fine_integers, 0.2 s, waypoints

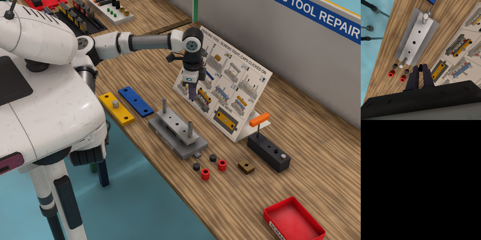R 690 100 200, 0 0 -100, 74 67 0, 12. Base. Camera -26 -871 1140, 42 62 -66, 82 -57 -1
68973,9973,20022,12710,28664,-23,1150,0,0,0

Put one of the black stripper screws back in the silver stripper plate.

65863,14766,18822,10679,29480,-16,10,-67,21,0
